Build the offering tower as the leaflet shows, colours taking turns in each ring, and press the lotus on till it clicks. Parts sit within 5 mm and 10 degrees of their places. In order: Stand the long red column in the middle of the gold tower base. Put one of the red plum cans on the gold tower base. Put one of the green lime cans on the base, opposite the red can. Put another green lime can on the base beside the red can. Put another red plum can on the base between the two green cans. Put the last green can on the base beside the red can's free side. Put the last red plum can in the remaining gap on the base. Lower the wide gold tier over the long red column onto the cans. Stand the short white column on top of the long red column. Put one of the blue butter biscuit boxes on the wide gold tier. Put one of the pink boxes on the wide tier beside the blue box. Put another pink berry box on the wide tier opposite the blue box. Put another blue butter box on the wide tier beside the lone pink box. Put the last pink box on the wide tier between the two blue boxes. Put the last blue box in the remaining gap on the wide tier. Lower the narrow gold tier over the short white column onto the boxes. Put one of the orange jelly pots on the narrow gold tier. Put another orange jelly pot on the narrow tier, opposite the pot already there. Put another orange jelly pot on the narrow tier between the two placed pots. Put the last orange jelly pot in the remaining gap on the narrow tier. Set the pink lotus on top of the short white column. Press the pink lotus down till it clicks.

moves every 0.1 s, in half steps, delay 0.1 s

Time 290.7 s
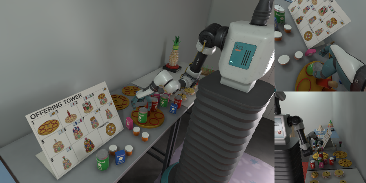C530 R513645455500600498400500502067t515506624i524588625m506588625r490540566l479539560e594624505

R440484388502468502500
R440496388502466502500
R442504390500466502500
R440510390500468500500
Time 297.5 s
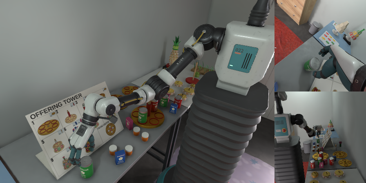C530 R455653374501600500452500412066t515506624i524588625m506588625r490540566l479539560e533602440

R506554499
R506532501
R506512503
hold
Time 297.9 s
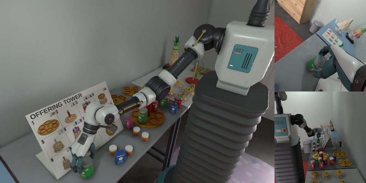C530 R455661373501600500452500412066t515506624i524588625m506588625r490540566l479539560e533602438

hold
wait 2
Rt500505500i500495500m500495500
hold
Rt499505500i500495500m500495500
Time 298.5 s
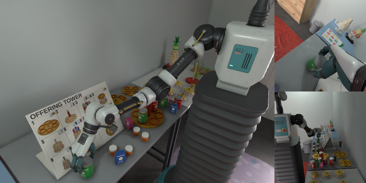C530 R455661373500600500452500412061t516509624i524585625m506585625r490540566l479539560e533602438

Rt499505500i500495500m500495500
Ri500495500m500495500
Rt500504500i500495500m500495500
Rt500504500i500495500m500495500
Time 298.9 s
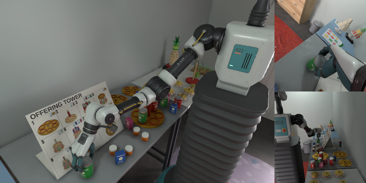C530 R455661373500600500452500412051t515514624i524580625m506580625r490540566l479539560e533602438

Rt501500500i500499500m500499500
Rt501508499i499497499m500497499r500500499l500501499
Rt501516498i499494499m500494498r500500497l501500497
R506498503t501521497i499491499m500491498l501500497
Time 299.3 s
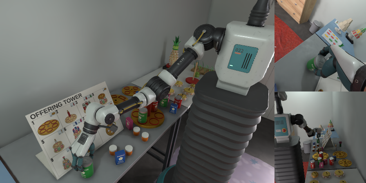C530 R455661373500600500452500412047t515515624i524577625m506577625r490540565l479539558e533602438

R512488505m500491498r500500497l501500497
R517476512500502500500t501520496i499488498m500489497r500500497l501500497
R528454521500504500500r500500497
R540432528500506500500r500500497l500500498
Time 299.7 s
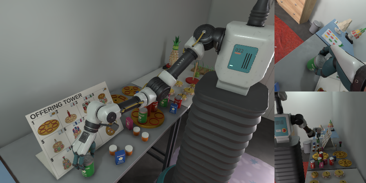C530 R457657375501600500451500413046t515516624i524577625m506577625r490540561l480539555e535605442

R551416535
R555410537500506500500r500501497l500501498
R555410537500506500500
R553412535500506500500
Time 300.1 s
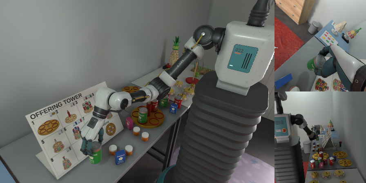C530 R466641382500600500448500415046t515516624i524577625m506577625r491541558l479540552e537611455

R551414535500506500500t502521496r499501498l500501499
R547420533500506498500
R538438524
R527458517r500502499l500501499
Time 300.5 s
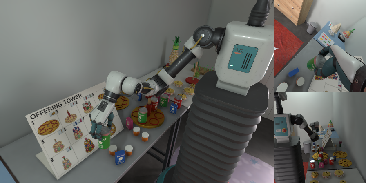C530 R475626388500600499445499417045t515516624i524577625m506577625r490542556l479541551e536610464

R515480509
hold
hold
hold
hold
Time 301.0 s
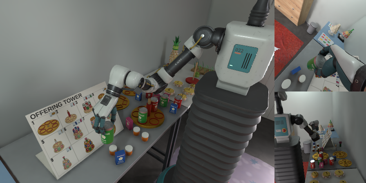C530 R476624389501600500445500416045t515516624i524577625m506577625r490543556l478542551e535610466

hold
B497501496
B490502483
B480504466
B470507449
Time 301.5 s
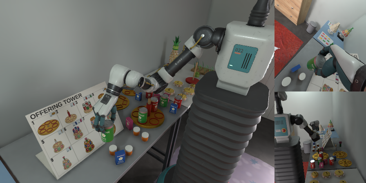C530 R476624394501600500443500418045t515516624i524577625m506577625r490543556l478542551e537610468

R511494507500502502500 B463509436
B459509430
B459508430
B463507437
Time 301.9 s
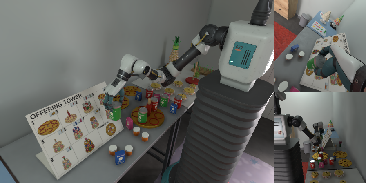C530 R484623437500600499427499432045t515516624i524577625m506577625r490543556l478542551e559610498

B469506447
R486510501 B480503464
B491500482
B495498488
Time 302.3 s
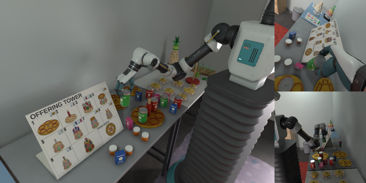C530 R490624460500600499420500441045t515516624i524577625m506577625r490543556l478542551e572610512

B489494478
B478490460
B468487444
B461486434
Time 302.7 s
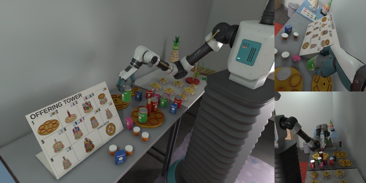C530 R493624476500600500415501447045t515516624i524577625m506577625r490543556l478542551e577610520

B460485432
B463486436
B468487444
B476491457
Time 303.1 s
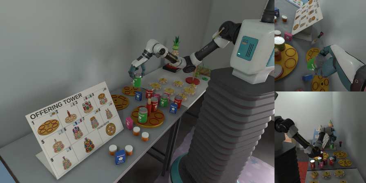C530 R512623524500600500406500465045t515516624i524577625m506577625r490543556l478542551e605610552

B487495475
hold
hold
hold
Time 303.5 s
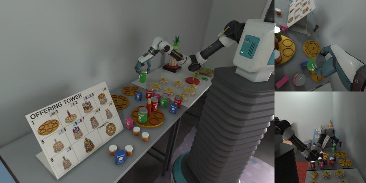C530 R515624532500600500405500469045t515516624i524577625m506577625r490543556l478542551e610610555

hold
hold
hold
hold
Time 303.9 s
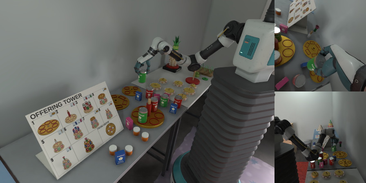C530 R516624533500600500405500469045t515516624i524577625m506577625r490543556l478542551e610610556

hold
hold
hold
R505506488500496500500
R505516472500492500500
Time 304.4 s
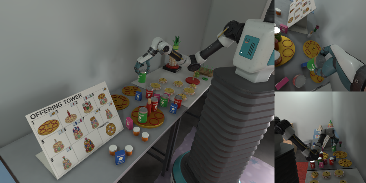C530 R516624532500600500405500469045t515516624i524577625m506577625r490543556l478542551e610610556

R505532446500484500500
R507544426500480502500
R508556410500474500500
R511560405500474500500
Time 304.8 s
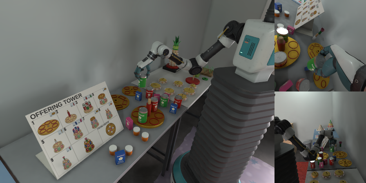C530 R517631520500600500409500458045t515516624i524577625m506577625r490543556l478542551e611615544

R509562402500472500500
R509564404500472502500
R508566410500474502500
R510566421500478500500
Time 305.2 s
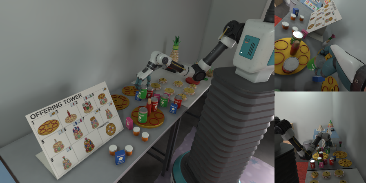C530 R518644503500600500418500442045t515516624i524577625m506577625r490543556l478542551e613619527

R507556444500486500500
R505542468500490500500
R503522488
hold
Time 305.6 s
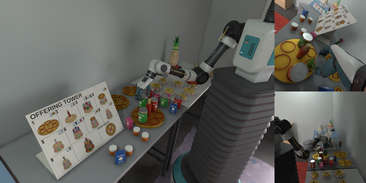C530 R519652495500600500423500436045t515516624i524577625m506577625r490543556l478542551e614619521

hold
R504500498
R502502498498500500500
R500506498
R500508500
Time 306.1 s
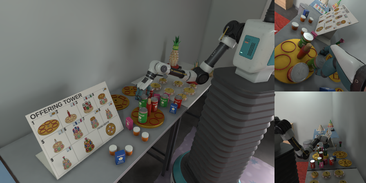C530 R518653495500600499423500436045t515516624i524577625m506577625r490543556l478542551e614619522

R500510498
R502510498
R502510498
R504508498
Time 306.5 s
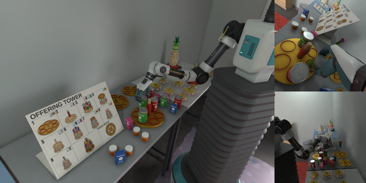C530 R518655495500600499423499436045t515516624i524577625m506577625r490543556l478542551e614619522

R504510498
R504510498
R502510498
hold
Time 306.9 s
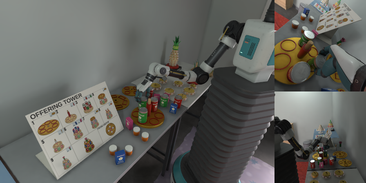C530 R518657495500600499423499436045t515516624i524577625m506577625r490543556l478542551e614619522

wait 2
R504504498t501511498i499495499m500495499
Rt500499500i500499500m500499500
Rt500498500i500502500m500502500
Rt500496500i500504500m500504500
Rt500491500i500510500m500510500r500499502l500499501
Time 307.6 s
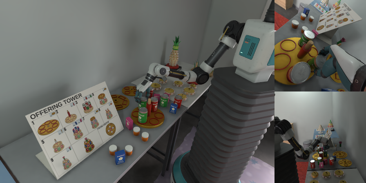C530 R518657495501600499423500436051t515513624i524579625m506580625r490543556l478542551e614619522

Ri500509500m500510500r500496504l500498505
Rm500506500r500499505l500499504
Rt500499500i499501500m500501500r500499503l501498504
R502490500r500501504l501499504
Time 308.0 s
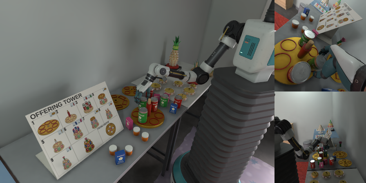C530 R518657495500600499423500436067t515505624i524588625m506589625r490541560l478540555e614619522

R504472502l501499504
R507452515r500501503
R515440536500502500500r500500502
R524446565500506500500
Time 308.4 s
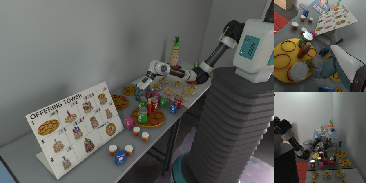C530 R519650498500600499423499436067t514506624i523587625m506588625r490541564l479539559e614619525

R534464590500510500500r500499501
R538486608500510500500
R541504616500510500500r500499501
R543514617500510500500
